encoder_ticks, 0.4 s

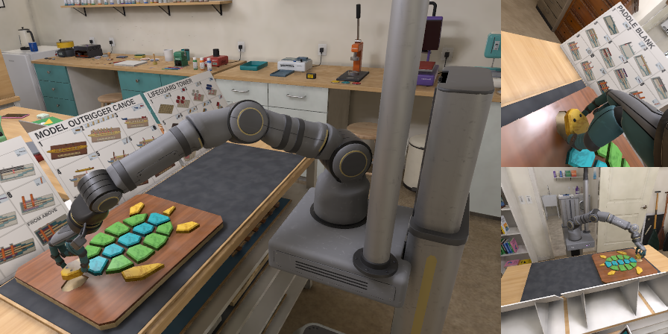R joints -39 58 23 55 -55 48 62, 506 450 72, 0 -1 -100, 97 25 -1, 24, tips 13 14 104, 13 63 105, 6 38 53. Torso joints 504. Base. Camera -137 804 589, 44 -78 -44, -88 -47 -4
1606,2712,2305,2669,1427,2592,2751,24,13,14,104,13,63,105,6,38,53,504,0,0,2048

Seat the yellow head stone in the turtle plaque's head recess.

1603,2744,2305,2643,1424,2569,2734,9,14,27,102,14,49,102,6,38,53,504,0,0,2048
